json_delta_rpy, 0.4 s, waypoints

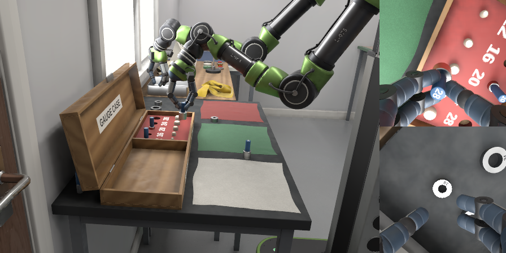R 714 -327 107, 0 1 -100, -82 58 1, 30, tips 0 -24 146, 12 23 147, -12 23 147. L 579 20 117, -2 0 -100, 94 34 -2, 2, tips 0 10 144, 12 -11 147, -12 -7 146. Base. Camera 497 1101 464, 5 -93 -36, -100 -6 3

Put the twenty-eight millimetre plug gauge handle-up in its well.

{"right": {"position": {"x": 0.1, "y": -0.4, "z": -0.1}, "grip": 0.23, "thumb": {"thumb_x": 0.0, "thumb_y": 0.1, "thumb_z": 0.0}, "index": {"index_x": 0.0, "index_y": -0.1, "index_z": 0.1}, "middle": {"middle_x": 0.0, "middle_y": -0.1, "middle_z": 0.1}}, "left": {"position": {"x": 104.9, "y": -104.8, "z": -6.7}, "rotation": {"roll": -0.6, "pitch": 0.2, "yaw": 0.0}, "grip": 0.00, "thumb": {"thumb_x": 0.0, "thumb_y": -13.3, "thumb_z": -5.8}, "index": {"index_x": 0.0, "index_y": 14.1, "index_z": -6.1}, "middle": {"middle_x": 0.0, "middle_y": 7.7, "middle_z": -2.8}}, "base": {"forward": -0.1, "left": 0.2, "turn_left": 0.0}}
